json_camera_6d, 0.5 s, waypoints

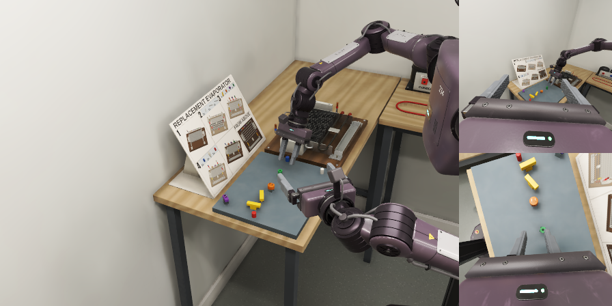R 199 21 1646, -23 94 25, -77 -33 55, 36. L 172 48 1064, -29 -46 84, 96 -19 23, 110. Base. Camera 1045, -5 -83 -56
{"right": {"position": [0.199, 0.021, 1.646], "rotation": [-0.598, 0.066, -0.799, -0.768, -0.333, 0.547], "gripper": 0.036}, "left": {"position": [0.172, 0.048, 1.064], "rotation": [-0.050, -0.867, -0.497, 0.956, -0.186, 0.228], "gripper": 0.110}, "base": [0.000, 0.000, 0.000]}

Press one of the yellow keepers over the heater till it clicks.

{"right": {"position": [0.113, 0.100, 1.574], "rotation": [-0.115, 0.149, -0.982, -0.993, -0.027, 0.112], "gripper": 0.036}, "left": {"position": [0.172, 0.049, 1.063], "rotation": [-0.049, -0.867, -0.497, 0.956, -0.185, 0.229], "gripper": 0.110}, "base": [0.000, 0.000, 0.000]}
